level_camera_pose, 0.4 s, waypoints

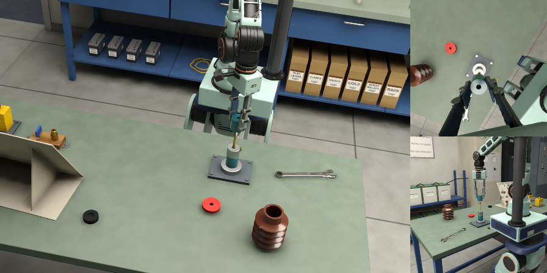R 176 977 1265, -1 100 0, -51 0 86, 39. Base. Camera 1205, 5 64 77, 100 -8 0
R544744566499600500449500586039 B500500500

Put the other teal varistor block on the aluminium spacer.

R544748567500600500449500586027
